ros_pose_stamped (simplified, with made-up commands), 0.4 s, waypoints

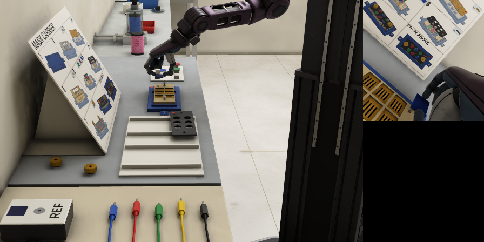R 230 -423 57, 11 -3 -99, 73 -67 10, 11, tips 15 22 90, 15 55 92, 5 37 56, -8 35 50, -18 34 45. Base. Camera 1250 627 522, -67 -63 -38, -69 73 1
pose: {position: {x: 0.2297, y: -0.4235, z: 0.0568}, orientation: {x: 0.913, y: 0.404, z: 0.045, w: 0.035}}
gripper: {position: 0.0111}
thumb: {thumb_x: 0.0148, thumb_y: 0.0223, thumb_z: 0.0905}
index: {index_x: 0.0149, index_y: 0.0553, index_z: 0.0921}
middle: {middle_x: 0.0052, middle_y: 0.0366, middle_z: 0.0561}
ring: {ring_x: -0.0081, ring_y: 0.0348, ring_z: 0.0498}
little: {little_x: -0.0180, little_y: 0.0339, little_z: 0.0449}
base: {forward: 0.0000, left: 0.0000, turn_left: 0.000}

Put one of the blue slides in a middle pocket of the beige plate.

pose: {position: {x: 0.2668, y: -0.3834, z: 0.0368}, orientation: {x: 0.911, y: 0.407, z: 0.046, w: 0.034}}
gripper: {position: 0.0000}
thumb: {thumb_x: 0.0148, thumb_y: 0.0247, thumb_z: 0.0892}
index: {index_x: 0.0154, index_y: 0.0511, index_z: 0.0905}
middle: {middle_x: 0.0052, middle_y: 0.0366, middle_z: 0.0560}
ring: {ring_x: -0.0081, ring_y: 0.0345, ring_z: 0.0500}
little: {little_x: -0.0176, little_y: 0.0334, little_z: 0.0452}
base: {forward: -0.0001, left: -0.0001, turn_left: 0.000}
